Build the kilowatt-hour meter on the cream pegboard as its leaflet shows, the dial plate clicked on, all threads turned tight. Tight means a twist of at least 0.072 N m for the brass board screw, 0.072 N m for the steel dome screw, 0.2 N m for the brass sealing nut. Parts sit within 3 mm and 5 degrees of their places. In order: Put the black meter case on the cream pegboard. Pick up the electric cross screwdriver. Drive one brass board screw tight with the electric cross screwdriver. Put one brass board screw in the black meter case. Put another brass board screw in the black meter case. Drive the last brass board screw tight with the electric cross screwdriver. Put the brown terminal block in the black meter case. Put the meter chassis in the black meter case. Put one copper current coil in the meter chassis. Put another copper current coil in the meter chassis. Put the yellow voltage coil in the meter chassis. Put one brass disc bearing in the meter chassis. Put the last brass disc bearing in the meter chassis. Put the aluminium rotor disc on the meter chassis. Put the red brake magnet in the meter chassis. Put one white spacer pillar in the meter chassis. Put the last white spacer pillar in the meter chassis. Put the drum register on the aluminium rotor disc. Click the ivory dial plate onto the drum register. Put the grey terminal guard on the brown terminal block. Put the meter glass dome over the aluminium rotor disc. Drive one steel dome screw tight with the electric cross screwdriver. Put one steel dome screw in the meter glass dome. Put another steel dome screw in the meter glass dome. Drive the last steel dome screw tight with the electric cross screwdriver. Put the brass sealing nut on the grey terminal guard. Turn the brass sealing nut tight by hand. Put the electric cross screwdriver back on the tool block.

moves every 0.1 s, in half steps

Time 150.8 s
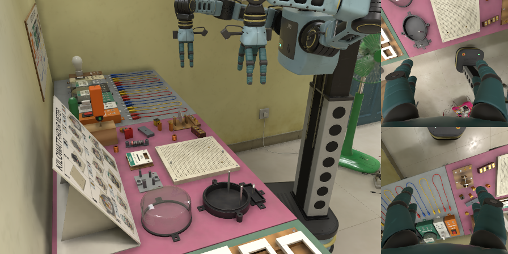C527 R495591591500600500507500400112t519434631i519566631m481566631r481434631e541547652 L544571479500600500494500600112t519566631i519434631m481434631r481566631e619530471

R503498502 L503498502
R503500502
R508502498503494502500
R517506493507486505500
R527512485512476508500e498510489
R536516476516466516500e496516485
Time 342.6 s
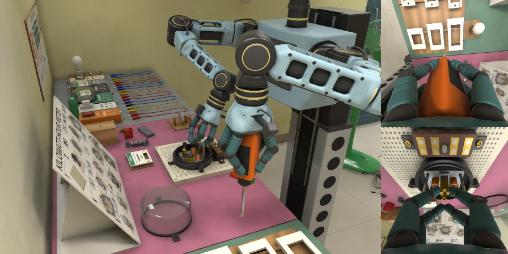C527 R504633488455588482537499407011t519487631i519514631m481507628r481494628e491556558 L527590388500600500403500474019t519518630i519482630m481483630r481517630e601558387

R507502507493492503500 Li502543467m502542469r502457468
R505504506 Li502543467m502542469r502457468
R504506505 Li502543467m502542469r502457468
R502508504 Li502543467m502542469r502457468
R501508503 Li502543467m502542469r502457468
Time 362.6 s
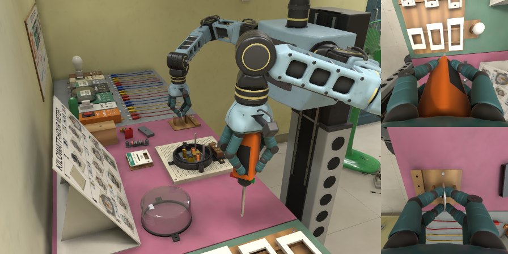C527 R488640563501600500406501465000t518493630i519506630m481506630r481493629e525565626 L527590388500600500403500474019t519518630i519482630m481483630r481517630e600558387

Li502543468m502542469r502457468
R502496501498500506500 Li502543468m502542469r502457468
R503492502495500511500 Li502543468m502542469r502457468
R503492502493498517500 Li502543468m502542469r502457468
R505494503492498519500 Li502543468m502542469r502457468
Li502543468m502542469r502457468
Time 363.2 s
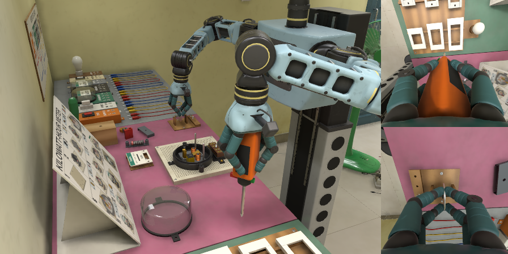C527 R488639563494600498407494465000t518493630i519506630m481506630r481493629e529565628 L527590388500600500403500474019t519518630i519482630m481483630r481517630e601558387

R503498502496500509500 Li502543468m502542469r502457468
Li502543468m502542469r502457468
Li502543467m502542469r502457468
R502500501500500500500 Li502543468m502542469r502457468
Li502543468m502542469r502457468
Li502543468m502542469r502457468
R502502501 Li502543468m502542469r502457468
R504504501i500485492r500509496 Li502543468m502542469r502457468
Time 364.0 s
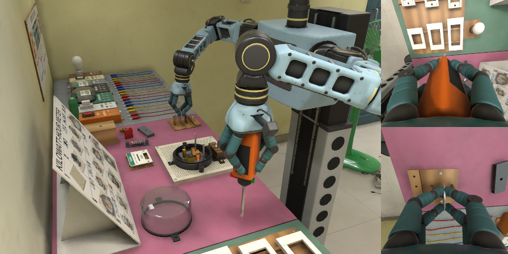C527 R488639563490599496407490465000t518493630i519506630m481506630r481493629e531566629 L527590388500600500403500474019t519518630i519482630m481483630r481517630e601558387

R504506501 Li502543468m502542469r502457468
R503506499 Li502543468m502542469r502457468
R502506501 Li502543468m502542469r502457468
R501506503 Li502543468m502542469r502457468
Li502543468m502542469r502457468
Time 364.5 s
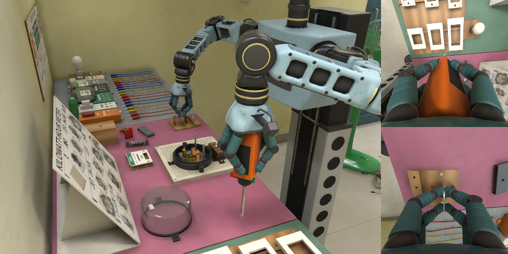C527 R489640563490599496407490465000t518493630i519506630m481506630r481492629e531566629 L528590388500600500403500474019t519518630i519482630m481483630r481517630e601558387

R502500501 Li502543468m502542469r502457468
Li502543468m502542469r502457468
Li502543468m502542469r502457468
Li502543468m502542469r502457468
Li502543468m502542469r502457468
Li502543468m502542469r502457468
R501500503 Li502543467m502542469r502457468
R501500503501500498500 Li502543467m502542469r502457468
R501500503502500497500 Li502543468m502542469r502457468
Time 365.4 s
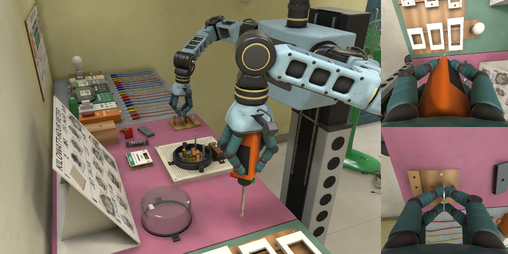C527 R488640563490599496407490465000t518493630i519506630m481506630r481492629e531566629 L527590388500600500403500474019t519518630i519482630m481483630r481517630e600558387

R500502500503498492500 Li502543468m502542469r502457468
R500502500504498491500 Li502543468m502542469r502457468
R499502502502498490500 Li502543468m502542469r502457468
R499504502504498491500 Li502543468m502542469r502457468
R499504502504498491500 Li502543468m502542469r502457468
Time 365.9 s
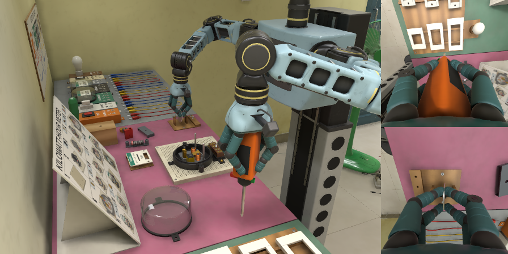C527 R488640563496600498407496464000t518493630i519506630m481506630r481492629e528565628 L527590388500600500403500474019t519518630i519482630m481483630r481517630e600558387

R499504502503498492500 Li502543468m502542469r502457468
R502500501499500502500 Li502543468m502542469r502457468
Li502543468m502542469r502457468
R503500502 Li502543468m502542469r502457468
Lt499472485i502543468m502542469r502457468
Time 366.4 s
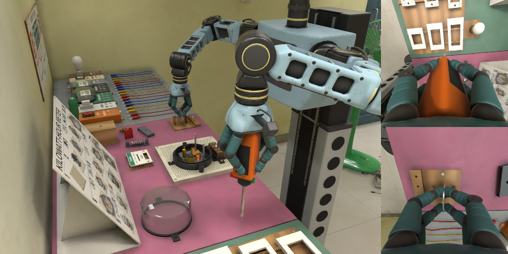C527 R488640563497600499407496463000t518493630i519506630m481505630r481492629e527565628 L527590388500600500403500474019t519518630i519482630m481483630r481517630e600558387

Li502543468m502542469r502457468
Li502543467m502542469r502457468
R503500502501500498500m500491496r500511495 Li502543467m502542469r502457468
Li502543467m502542469r502457468
R503500502 Li502543467m502542469r502457468
R503500502501500496500 Li502543467m502542469r502457468
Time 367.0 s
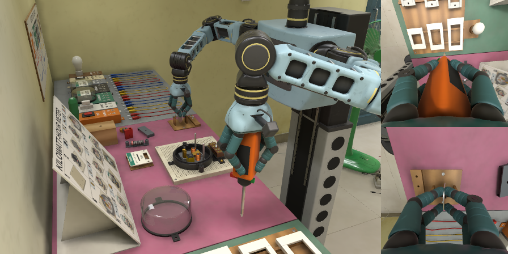C527 R489640563497600499407497464000t518493630i519506630m481506630r481492629e527565628 L527590388500600500403500474019t519517630i519482630m481483630r481517630e601558387

R505500503500500493500 Li502543467m502542469r502457468
Li502543467m502542469r502457468
R503500502 Li502543467m502542469r502457468
R503502502 Li502543467m502542469r502457468
R502504501 Li502543467m502542469r502457468
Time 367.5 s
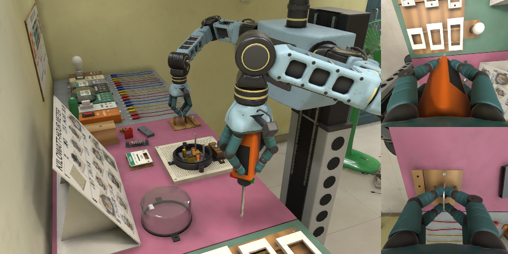C527 R489640563500600499407500464000t518493630i519506630m481506630r481492629e527565627 L527590388500600500403500474019t519517630i519482630m481483630r481517630e601558387

Li502543467m502542469r502457468
R502504501 Li502543467m502542469r502457468
Li502543467m502542469r502457468
Li502543467m502542469r502457468
Li502543467m502542469r502457468
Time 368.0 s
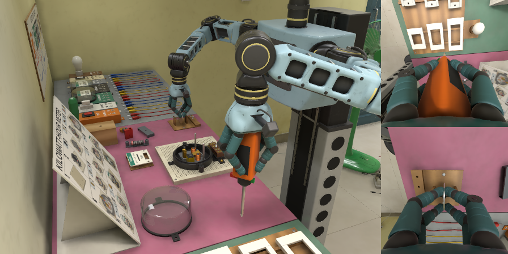C527 R489640563500600499407500464000t518493630i519506630m481506630r481493629e526565627 L527590388500600500403500474019t519517630i519482630m481483630r481517630e601558387

Li502543467m502542469r502457468
Li502543467m502542469r502457468
Li502543467m502542469r502457468
Rt500506498i500491496m500494498r500506498 Li502543467m502542469r502457468
Rt500501500i500498500m500499500r500501500 Li502543467m502542469r502457468
Rt500498500i500502500m500502500r500498500 Li502543467m502542469r502457468
Rt500496500i500503500m500504500r500496500 Li502543467m502542469r502457468
Rt500491499i500508499m500509499r500491500 Li502543467m502542469r502457468
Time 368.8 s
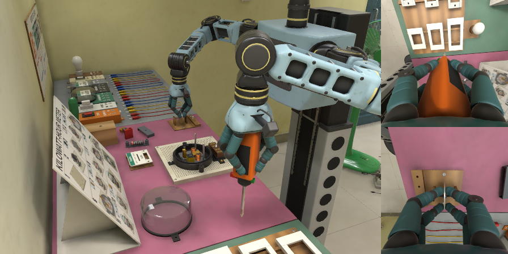C527 R489640563500600499407500464001t518491630i519509631m481509631r481491629e526565627 L527590388500600500403500474019t519517630i519482630m481483630r481517630e601558387

Rt500489500i500512500m500513500r500490501 Li502543467m502542469r502457468
Ri500510500m500509500r500493501 Li502543467m502542469r502457468
Rt500496501r500496501 Li502543467m502542469r502457468
Ri500502500r500498501 Li502543467m502542469r502457468
Li502543467m502542469r502457468
Li502543467m502542469r502457468
Li502543467m502542469r502457468
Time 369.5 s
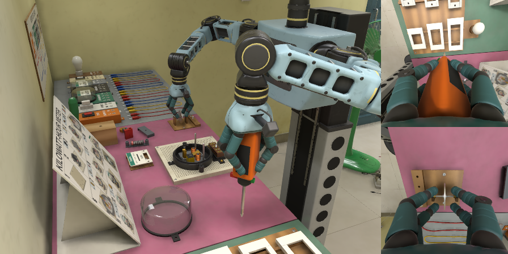C527 R489641563500600499407500464023t518481631i519520631m481519631r481481631e526565627 L527590388500600500403500474019t519517630i519482630m481483630r481517630e601558387

Li502543467m502542469r502457468
Li502543467m502542469r502457468
R502492501 Li502543467m502542469r502457468
R502470501 Li502543467m502542469r502457468
R504448488498506499500 Li502543467m502542469r502457468
R509432455494524498500 Li502543467m502542469r502457468
R519430420490544498500 Li502543467m502542469r502457468
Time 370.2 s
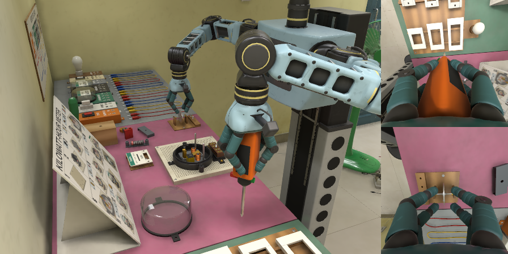C527 R489634561500600498406500467023t518481631i519520631m481519631r481481631e526564627 L527590388500600500403500474019t519517630i519482630m481483630r481517630e601558387

R525440391483562496500 Li502543467m502542469r502457468
R528452376480574498500 Li502543467m502542469r502457468
R530466372477582498500 Li502543467m502542469r502457468
R531474375474584502500e438482452 Li502543467m502542469r502457468
R533480379473586503500 Li502543467m502542469r502457468
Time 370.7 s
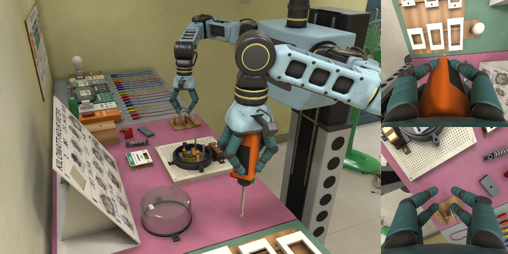C527 R493625538497599487401499513023t518481631i519520631m481519631r481481631e515562619 L527590388500600500403500474019t519517630i519482630m481483630r481517630e601558387

R530482382473586508500 Li502543467m502542469r502457468
R532482384474586509500 Li502543467m502542469r502457468
R532484381476584513500 Li502543467m502542469r502457468
R532484376477584516500e415484366 Li502543467m502542469r502457468
R532486369480584518500 Li502543468m502542469r502457468
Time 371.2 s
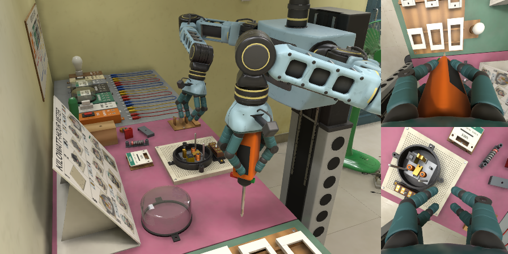C527 R499622515480596479424499565023t518481631i519520631m481519631r481481631e500559602 L527590388500600500403500474019t519517630i519482630m481483630r481517630e601558387

R535492359482584519500 Li502543468m502542469r502457468
R535508361485576519500 Li502543467m502542469r502457468
R534538385487560518500 Li502543467m502542469r502457468
R526562421491540513500 Li502543467m502542469r502457468
R517572458 Li502543468m502542469r502457468
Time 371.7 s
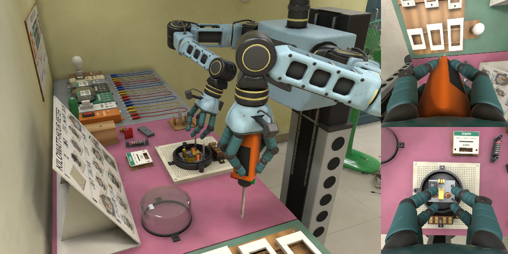C527 R504627490460591485464499593023t518481631i519520631m481519631r481481631e490560566 L527590387500600500403500474019t519517630i519482630m481483630r481517630e601558387

R509564484 Li502543468m502542469r502457468
R504542498 Li502543468m502542469r502457468
Li502543467m502542469r502457468
Li502543467m502542469r502457468
Li502543468m502542469r502457468
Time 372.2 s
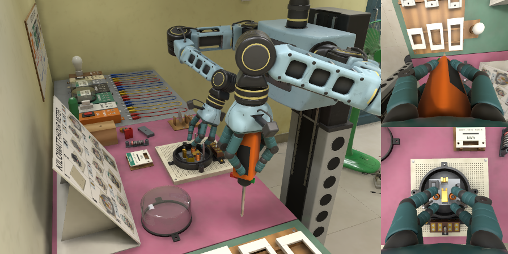C527 R505633489459590485466500594023t518481631i519520631m481519631r481481631e490565561 L527590388500600500403500474019t519517630i519482630m481483630r481517630e601558387

Li502543468m502542469r502457468
R501500503 Li502543468m502542469r502457468
Rt500492500i500506500 Li502543467m502542469r502457468
Rt500488502i500507501 Li502543467m502542469r502457468
Rt500488502i500507501 Li502543468m502542469r502457468
Rt500488501i500507501 Li502543468m502542469r502457468
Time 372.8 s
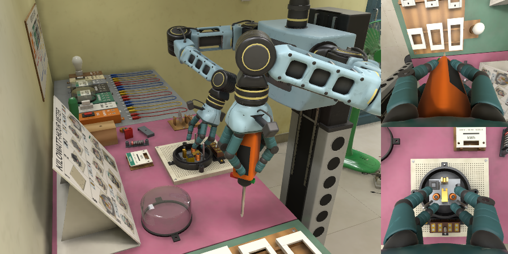C527 R505634489459590485465500594039t518470633i519525631m481519631r481481631e490565561 L527590388500600500403500474019t519517630i519482630m481483630r481517630e601558387

Rt500488501i500507501 Li502543468m502542469r502457468
Rt500488500i500507500 Li502543468m502542469r502457468
Rt500488499i500507500 Li502543468m502542469r502457468
Rt500488499i500507500 Li502543468m502542469r502457468
Rt500489498i500507500 Li502543468m502542469r502457468
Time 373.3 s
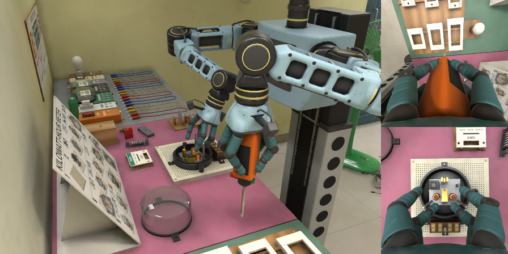C527 R505634489459590485465500594069t518450632i519536632m481519631r481481631e490565561 L527590388500600500403500474019t519517630i519482630m481483630r481517630e601558387

Rt500492499i500507500 Li502543468m502542469r502457468
Rt500494499i500507500 Li502543468m502542469r502457468
Rt500496500i500507499 Li502543468m502542469r502457468
Rt500496500i500507499 Li502543468m502542469r502457468
Rt500496500i500507499 Li502543468m502542469r502457468
